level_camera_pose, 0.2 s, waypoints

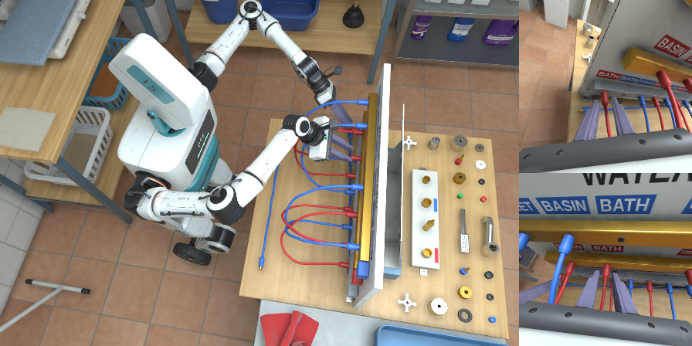R 193 1151 604, 65 76 3, -16 17 -97, 28. L 227 1270 795, 57 66 -49, -14 -50 -85, 28. Base. Camera 2159, -7 90 43, 100 8 0
R548788401565576503484517403028 L557817449557566451486450415028 B500500500

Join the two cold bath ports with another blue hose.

R541780402565576503484517403028 L553813450557566452486450415028
